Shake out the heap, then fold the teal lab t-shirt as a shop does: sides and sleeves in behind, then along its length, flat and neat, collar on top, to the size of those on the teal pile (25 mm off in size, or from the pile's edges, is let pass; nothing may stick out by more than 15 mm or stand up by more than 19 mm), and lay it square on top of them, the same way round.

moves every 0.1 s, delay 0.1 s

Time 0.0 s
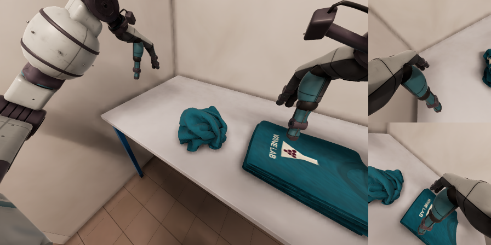C541 R565549314500600500541500591119t521486652i530630654m506630655e651522230 L456548396500600500459500409119t522514652i530370654m506370654e366562325 E524542

hold
E490501
E466503
E432506
E399509
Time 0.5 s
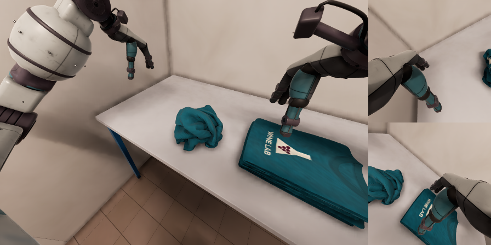C542 R559549318500600500535500594119t521486652i530630654m506630655e650521240 L445548393500600500465500406119t522514652i530370654m506370654e360562316 E521542

E378511
E373511
E387510
E416507
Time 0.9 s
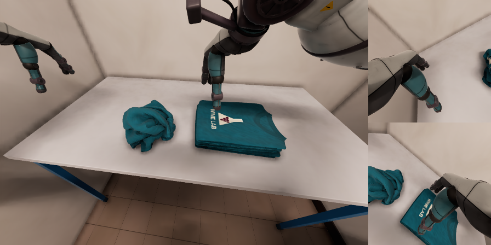C544 R512548337500600500488500599119t521486652i530630654m506630655e629521310 L376548351500600500513500401119t522514652i530370654m506370654e337561242 E493545

hold
hold
hold
hold
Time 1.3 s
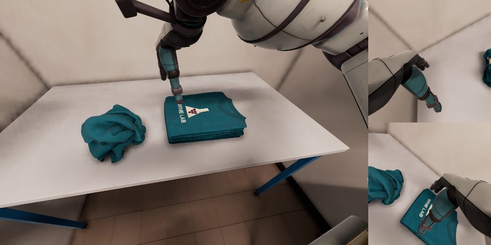C545 R488548337500600500466500594119t521486652i530630654m506630655e608520337 L353547321500600501534500406119t522514652i530370654m506370654e338561206 E480546

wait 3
E494500
E474500
E443500
E407500
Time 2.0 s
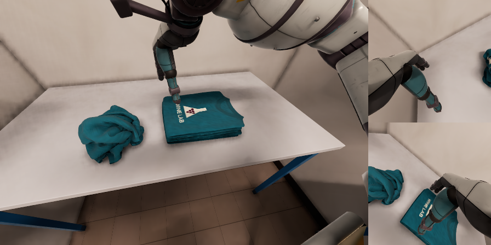C545 R485548337500600500463500593119t521486652i530630654m506630655e605520340 L350547316500600501537500407119t522514652i530370654m506370654e339561202 E478546

E378500
E359500
E354500
E364500
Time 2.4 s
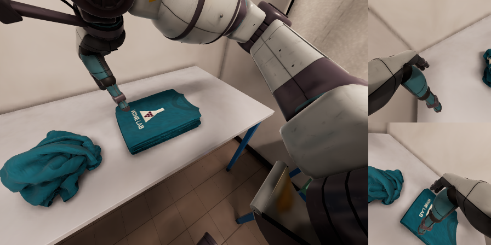C545 R442548321500600500427500569119t521486652i530630654m506630655e549520375 L328547246500600501573500432119t522514652i530370654m506370654e367561137 E453546

E387500
E422500
hold
hold
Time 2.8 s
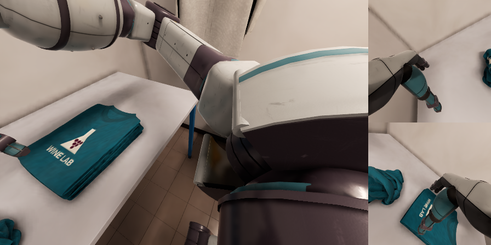C545 R405548282500600500403500524119t521486652i530630654m506630655e472520381 L343547160500600500597500476119t522514652i530370654m506370654e430561085 E424546

hold
hold
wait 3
E506500
E523500
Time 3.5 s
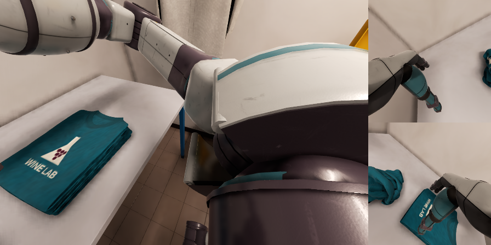C545 R402548276500600500402500518119t521486652i530630654m506630655e462520379 L348547150500600500598500482119t522514652i530370654m506370654e439561081 E420546

E550500
E581500
E611500
E636500
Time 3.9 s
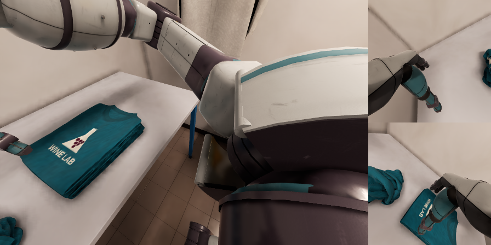C545 R410548291500600500406500533119t521486652i530630654m506630655e486520383 L337547175500600500594500467119t522514652i530370654m506370654e416561092 E429546

E655500
E667500
E671500
E666500
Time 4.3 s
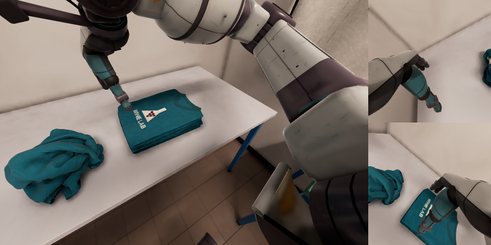C545 R459548330500600500441500581119t521486652i530630654m506630655e574520363 L333547276500600501559500419119t522514652i530370654m506370654e352561163 E464546

E654500
E634500
E607500
E576500
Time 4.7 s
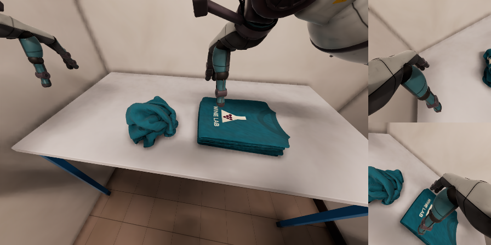C545 R528548333500600500503500600119t521486652i530630654m506630655e639520289 L396547369500600500497500400119t522514652i530370654m506370654e341561268 E502546

hold
hold
hold
hold
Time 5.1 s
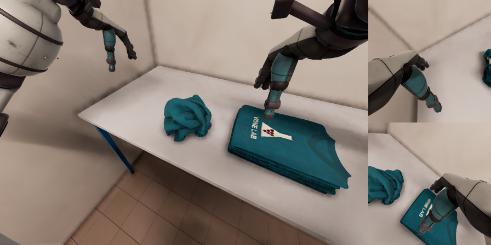C545 R553548322500600500529500596119t521486652i530630654m506630655e649520251 L435547390500600500471500404119t522514652i530370654m506370654e355561307 E517546

hold
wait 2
R494504501t500502501i500498501m500498500
R488508502t500505501i500494501m500494500
R480514503499500500500t500509501i500491501m500491500
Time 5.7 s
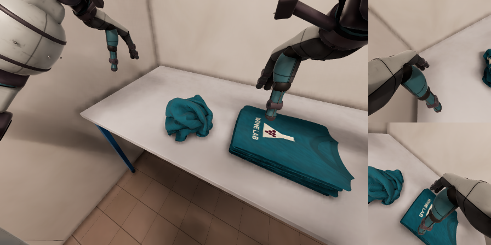C545 R553548322500600500530500596119t521487652i530629654m506630654e649520250 L436547391500600500471500404119t522514652i530370654m506370654e356561308 E517546

R474518503498501500500t500510501i500490500m500489500
R469522504t500511500i500491500m500489500
R467523504499500501500t500510500i500490500m500489500
R466523504498500501500t500511500i500490500m500489500
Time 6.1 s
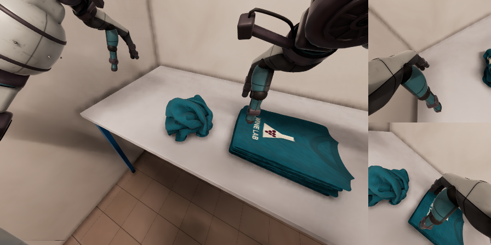C545 R544555323500600499531501595098t522499653i530616655m506618654e643522261 L436547391500600500471500404119t522514652i530370654m506370654e356561308 E517546

R465524504t500511500i500489500m500489500e476501532
R465524505499501501500t500511500i500489500m500489500e476490528
R465523505499501501500t500510500i500489500m500489500e474488527
R466524504498501501500t500510500i500490500m500490500e472499529
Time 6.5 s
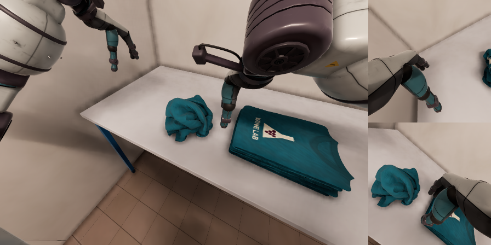C545 R529565325499600496531504595071t522512653i530603655m506604655e634522274 L436547391500600500471500404119t522514652i530370654m506370654e356561308 E517546

R465524504t500508500i500495500m500495500e470505530
R466525504499500501500t500502500i500497500m500496500e469510529
R466523505499501501500t500502500
R465524504498501501500t500502500i500496500
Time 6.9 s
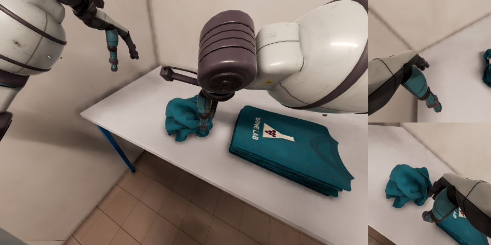C545 R515575327498600494532506595053t522522653i530595655m506595655e622523286 L436547391500600500471500404119t522514652i530370654m506370654e356561308 E517546

R465523504t500501500i500499500
R468522504499500500500t500501500e471494520
R472520504e474487516
R478514503499501501500
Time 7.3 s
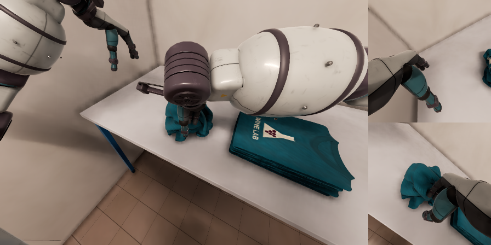C545 R501585328497600491533509594050t522523653i530592655m506593655e609526296 L436547391500600500471500404119t522514652i530370654m506370654e356561308 E517546

R484511501
R492505501
R498502501
hold
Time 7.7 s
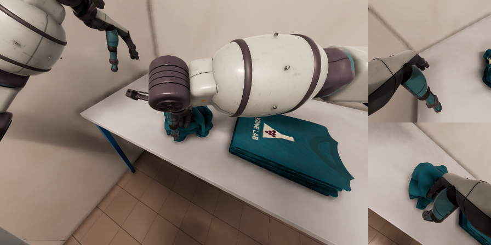C545 R494590329497599490534510594050t522523653i530593655m506593655e602525301 L436548391500600500471500404119t522514652i530370654m506370654e356561308 E517546

hold
hold
hold
R497509498503501499500
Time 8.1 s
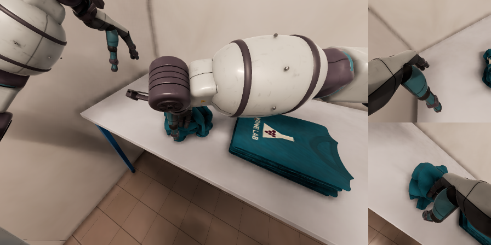C545 R494590330497599491533510594050t522523653i530593655m506593655e602525301 L436547391500600500471500404119t522514652i530370654m506370654e356561308 E517546

R495517496505502498500
R493522495506503497500
R494520496506503498500e483497508
R496513497505502499500e489491505
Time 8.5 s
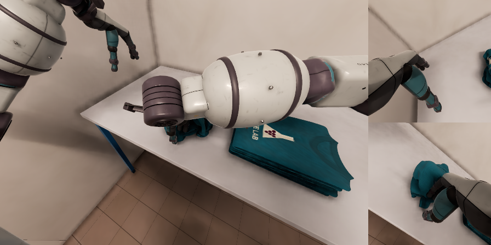C545 R492596328499600497537503593050t522523653i530593655m506593655e598527303 L436547391500600500471500404119t522514652i530370654m506370654e356561308 E517546

Re494495502
hold
hold
hold
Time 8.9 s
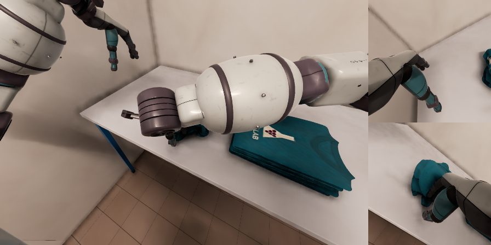C545 R491598328500600501538499593050t522523653i530593655m506593654e595525304 L436547390500600500471500404119t522514652i530370654m506370654e356561308 E517546

hold
Ri500501499
R500502500
R500504500
R500506500
R500507500
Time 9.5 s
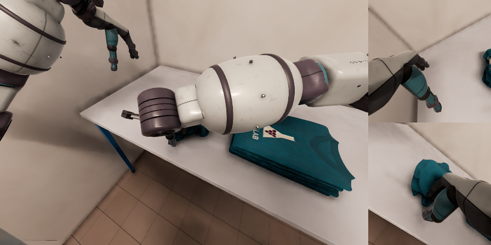C545 R491598328500600501538500593050t522523653i530594654m506593654e595525304 L436547391500600500471500404119t522514652i530370654m506370654e356561308 E517546

R500507500i501500501
R500507500
R500507500
R500500500m500501500
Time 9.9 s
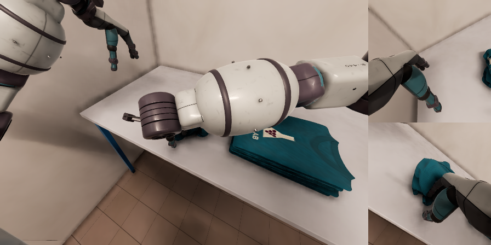C545 R491600328500600501538499593050t522523653i530593654m506593654e595527305 L436547391500600500471500404119t522514652i530370654m506370654e356561308 E517546

hold
hold
hold
hold
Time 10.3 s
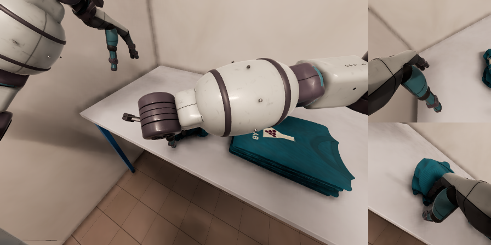C545 R491600328500600501538499593050t522523653i530593655m506593654e595526304 L436547391500600500471500404119t522514652i530370654m506370654e356561308 E517546

Ri499500500
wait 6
Rm499501501
hold
Ri501500500
hold
hold
R500502500499500500500m501500500
hold
R500502500
hold
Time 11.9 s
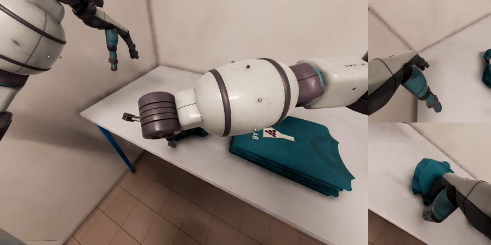C545 R491600328500600501538499593050t522523653i530593655m506593655e595527305 L436547391500600500471500404119t522514652i530370654m506370654e356561308 E517546

R500503500
hold
hold
Ri499500500
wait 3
Rt500504500i500496500m500496500
Rt500505500i500495500m500495500
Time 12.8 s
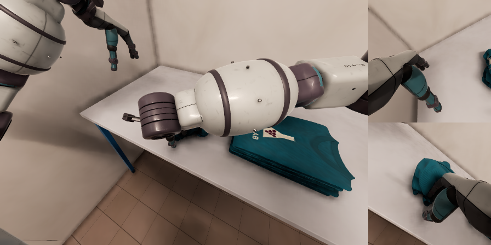C545 R491600328500600501538499593050t522523653i529593655m506593655e595527305 L436547391500600500471500404119t522514652i530370654m506370654e356561308 E517546

Rt500505500m500495500
Rt500505500i500495500m500495500
Rt500504500i500495500m500495500
Rt500504500i500495500m500495500
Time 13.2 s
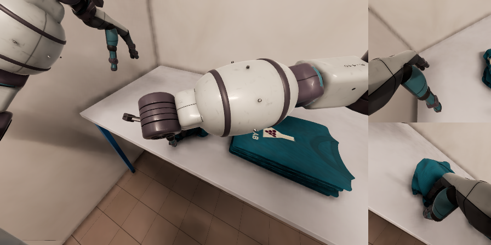C545 R491600328500600501538499593038t522529654i529588655m506587655e595527305 L436547391500600500471500404119t522514652i530370654m506370654e356561308 E517546

Rt500505500i500495500m500495500
Rt500505500i500494500m500495500
Rt500505500i501494500m500495500
Rt499505500i501494500m500495500
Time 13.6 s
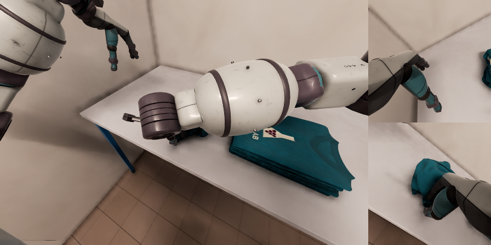C545 R491601328500600501538499593027t522534654i529583655m506581655e595527305 L436547391500600500471500404119t522514652i530370654m506370654e356561308 E517546

Rt499505500i500494500m500495500
Rt500505500i500494500m500495500
Rt500505500i500493500m500495500
Rt500505500i500493500m500495500
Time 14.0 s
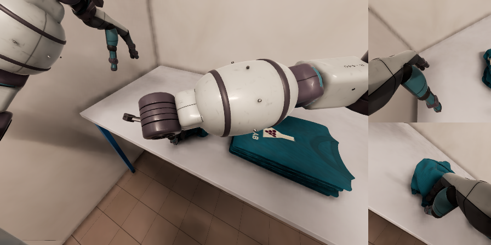C545 R491601328500600500538500593015t521540654i530576655m506575655e595527304 L436547391500600500471500404119t522514652i530370654m506370654e356561308 E517546

Rt500505500i500493500m500495500
Rt500505500i500492499m500495500
Rt500505500i500492499m500495500
R500502500t500506500i500492499m500495500
